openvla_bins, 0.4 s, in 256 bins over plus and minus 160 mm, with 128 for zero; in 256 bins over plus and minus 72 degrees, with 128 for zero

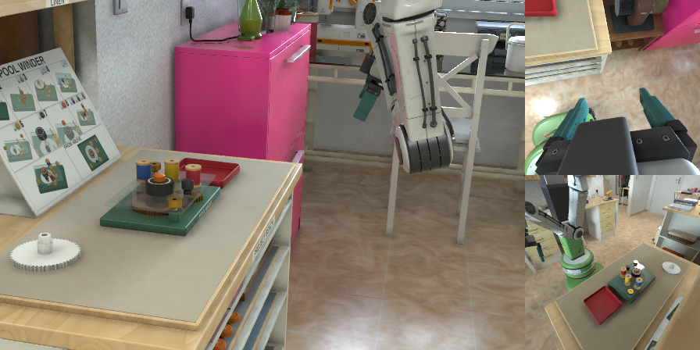R 235 -163 1717, -34 76 56, 23 -51 83, 94. Base. Camera 554, 3 -95 -32

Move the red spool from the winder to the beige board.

120 152 124 130 130 129 255 128 128 128
